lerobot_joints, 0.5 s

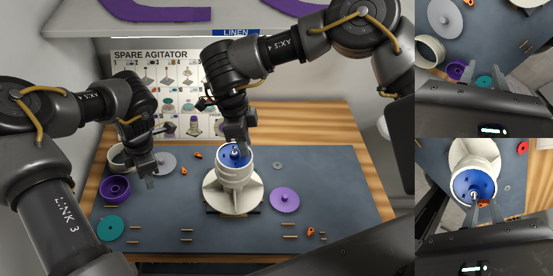R joints 119 -11 -127 79 -69 42 -67, 515 -41 203, -13 -23 -97, 87 -50 0, 27. L joints 111 21 -127 95 -60 17 -104, 560 210 133, 0 0 -100, -100 -7 0, 38. Torso joints 697. Base. Camera 27 221 814, 65 -22 -73, -34 -94 -2
{"right_j1.pos": 118.9, "right_j2.pos": -11.2, "right_j3.pos": -126.9, "right_j4.pos": 79.3, "right_j5.pos": -69.2, "right_j6.pos": 42.2, "right_j7.pos": -67.5, "right_grip.pos": 24, "left_j1.pos": 111.4, "left_j2.pos": 21.3, "left_j3.pos": -126.7, "left_j4.pos": 94.9, "left_j5.pos": -59.8, "left_j6.pos": 17.4, "left_j7.pos": -104.4, "left_grip.pos": 34, "t1.pos": 697.4, "forward.pos": 0.0, "left.pos": 0.0, "turn_left.pos": 0.0}

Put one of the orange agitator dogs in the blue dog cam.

{"right_j1.pos": 118.0, "right_j2.pos": -11.1, "right_j3.pos": -127.0, "right_j4.pos": 79.5, "right_j5.pos": -68.9, "right_j6.pos": 41.3, "right_j7.pos": -67.1, "right_grip.pos": 15, "left_j1.pos": 111.3, "left_j2.pos": 21.2, "left_j3.pos": -126.7, "left_j4.pos": 94.8, "left_j5.pos": -59.8, "left_j6.pos": 17.5, "left_j7.pos": -104.4, "left_grip.pos": 34, "t1.pos": 697.4, "forward.pos": 0.1, "left.pos": 0.0, "turn_left.pos": 0.0}
